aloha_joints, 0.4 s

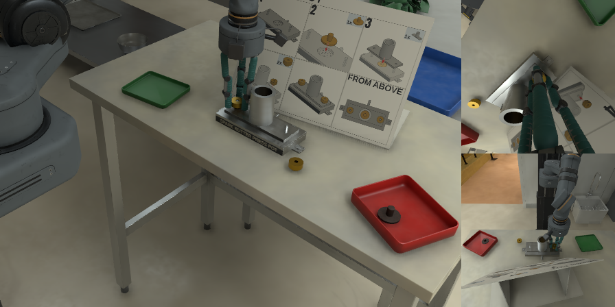R joints -34 47 55 82 -13 51 154, 620 -10 48, 0 0 -100, 0 100 0, 29. Torso joints 866. Base. Camera -226 -688 722, 61 50 -61, 66 -75 4
[-0.588, 0.812, 0.963, 1.423, -0.227, 0.884, 2.683, 0.23, 0.866, 0.000, 0.000, 0.000]

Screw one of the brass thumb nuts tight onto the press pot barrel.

[-0.589, 0.810, 0.960, 1.426, -0.229, 0.883, 2.683, 0.35, 0.866, 0.000, 0.000, 0.000]
